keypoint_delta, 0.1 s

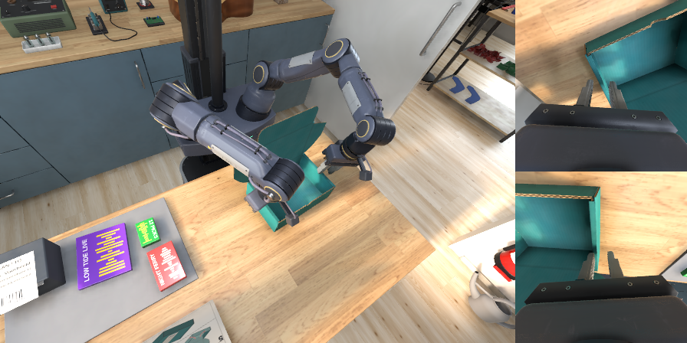R 66 616 329, -13 94 30, -76 10 -64, 24. L 287 612 443, -20 97 13, -97 -18 -15, 30. Base. Camera 714, 8 82 57, 99 -10 0

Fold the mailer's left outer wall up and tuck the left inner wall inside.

R465475482526499506515511474 L506492496498500493498503472 B500500500
